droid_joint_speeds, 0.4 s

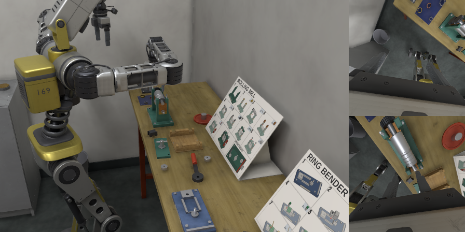R joints 89 13 -85 87 -91 94 22, 443 -1 184, 0 0 -100, 79 -62 0, 46. L joints 126 74 -95 112 -69 113 -138, 339 342 342, 0 0 -100, 0 -100 0, 110. Torso joints 440. Base. Camera -307 -1277 815, 49 74 -46, 83 -55 1

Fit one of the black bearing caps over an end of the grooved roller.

[-0.02, 0.30, 0.02, 0.47, 0.02, 0.02, 0.86, 0.58, 0.00, 0.00, 0.00, 0.00, 0.00, 0.00, 0.00, 0.00, 0.000, 0.000, 0.000, 0.000]
